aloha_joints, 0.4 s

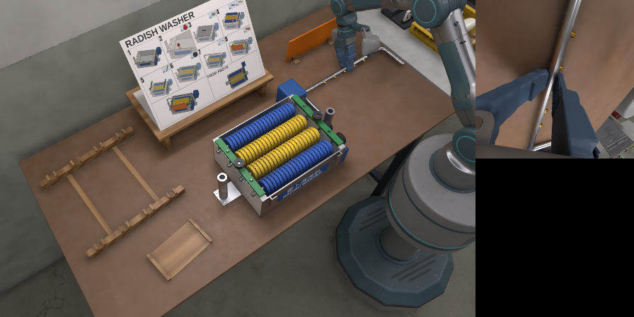R joints -6 46 83 -1 74 -93, 568 51 14, -39 -6 -92, -91 -15 39, 13. Torso joints 72. Base. Camera -240 927 1172, 46 -23 -86, -44 -90 0
[-0.103, 0.803, 1.453, -0.020, 1.285, -1.616, 0.15, 0.072, 0.000, 0.000, 0.000]

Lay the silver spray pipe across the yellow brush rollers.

[-0.099, 0.765, 1.453, -0.018, 1.319, -1.617, 0.00, 0.072, 0.000, 0.000, 0.000]
